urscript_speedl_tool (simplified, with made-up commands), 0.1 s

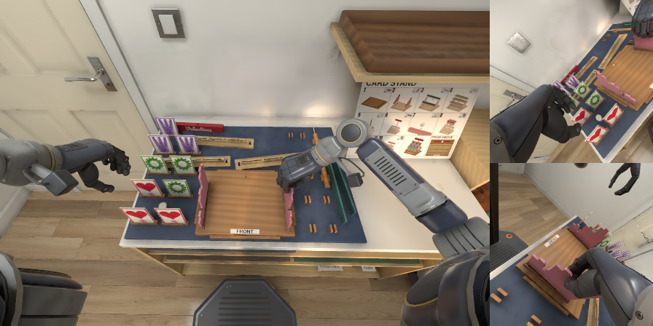R 137 557 304, -3 100 0, -99 -3 -15, 1, tips 15 39 124, 22 55 126, 4 53 125, -12 49 121, -28 51 110. L -289 402 243, 0 100 0, -32 0 -95, 30, tips 15 -24 124, 21 -69 125, 4 -69 125, -12 -70 122, -28 -72 109. Base. Head 0 54. Camera 682, 0 81 58, 100 0 0

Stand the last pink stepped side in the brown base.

right: speedl(in_tool([0.000, 0.000, 0.000, 0.00, 0.00, 0.00]), a=5)
right: rq_move(255)
right: set_thumb([0.000, 0.000, 0.000])
right: set_index([0.000, 0.000, 0.000])
right: set_middle([0.000, 0.000, 0.000])
right: set_ring([0.000, 0.000, 0.000])
right: set_little([0.000, 0.000, 0.000])
left: speedl(in_tool([0.000, 0.000, 0.000, 0.00, 0.00, 0.00]), a=5)
left: rq_move(176)
left: set_thumb([0.000, 0.000, 0.000])
left: set_index([0.000, 0.000, 0.000])
left: set_middle([0.000, 0.000, 0.000])
left: set_ring([0.000, 0.000, 0.000])
left: set_little([0.000, 0.000, 0.000])
set_base([0.000, 0.000, 0.00])
set_head([0.00, 0.00])
